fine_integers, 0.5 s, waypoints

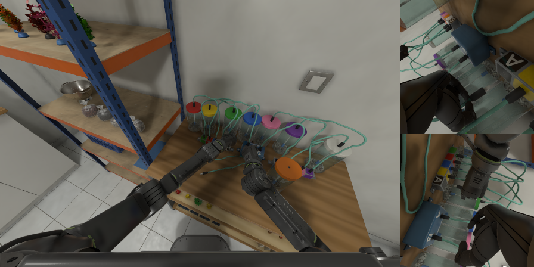R 466 -253 152, 49 -72 -49, 85 51 12, 16, tips 14 20 91, 14 59 92, 5 36 62, -8 34 56, -18 33 50. L 612 -162 115, 97 -14 -20, 15 99 5, 0, tips 15 -30 90, 16 -44 92, 5 -38 53, -9 -36 47, -18 -35 43. Base. Head 0 49. Camera 131 -2 672, 66 0 -75, 0 -100 0
46619,-25256,15222,11153,18063,-5024,1564,1401,1970,9064,1393,5940,9156,536,3648,6205,-836,3364,5585,-1783,3269,5017,61202,-16249,11475,1693,17692,-684,0,1472,-3023,9039,1583,-4413,9201,527,-3766,5265,-893,-3625,4696,-1840,-3548,4289,0,0,0,-12,8489

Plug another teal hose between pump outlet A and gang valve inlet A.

46637,-25265,15211,11152,18067,-5027,1600,1411,1904,9030,1438,5986,9137,537,3649,6215,-829,3371,5605,-1760,3269,5026,61129,-16591,8682,1636,17784,-762,9,1857,-5427,7234,2161,-2122,7084,526,-3741,5270,-910,-3642,4659,-1807,-3550,4304,-6,-16,-4,12,8482
